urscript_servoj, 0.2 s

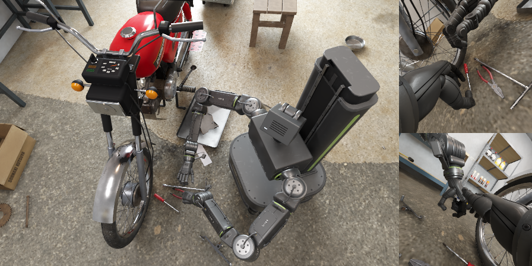R joints 63 52 -99 104 49 12 24, 489 -51 201, 22 63 -74, 48 60 65, 0, tips 54 80 67, 20 67 88, 4 71 93, -11 66 88, -27 58 76. L joints 78 34 -103 105 45 -47 51, 502 29 169, 0 0 -100, -78 63 0, 14, tips 14 -21 91, 14 -58 92, 5 -37 62, -8 -34 55, -18 -33 50. Torso joints 38. Base. Camera 453 395 1551, -7 -47 -88, -95 29 -7
servoj([1.0984, 0.9107, -1.7199, 1.8164, 0.8635, 0.2179, 0.4241]) # right
rq_move(255) # right
set_thumb([0.054, 0.080, 0.067]) # right
set_index([0.020, 0.067, 0.088]) # right
set_middle([0.004, 0.071, 0.093]) # right
set_ring([-0.011, 0.066, 0.088]) # right
set_little([-0.027, 0.058, 0.076]) # right
servoj([1.3568, 0.5981, -1.7948, 1.8395, 0.7917, -0.8116, 0.8833]) # left
rq_move(212) # left
set_thumb([0.014, -0.021, 0.091]) # left
set_index([0.014, -0.058, 0.092]) # left
set_middle([0.005, -0.037, 0.062]) # left
set_ring([-0.008, -0.034, 0.055]) # left
set_little([-0.018, -0.033, 0.050]) # left
set_torso([0.038])
set_base([0.000, 0.000, 0.0000])

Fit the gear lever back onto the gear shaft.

servoj([1.0975, 0.9108, -1.7190, 1.8163, 0.8638, 0.2180, 0.4234]) # right
set_index([0.020, 0.068, 0.088]) # right
set_little([-0.027, 0.057, 0.076]) # right
set_middle([0.005, -0.037, 0.063]) # left
set_little([-0.017, -0.033, 0.049]) # left
set_base([0.005, 0.006, 0.1049])
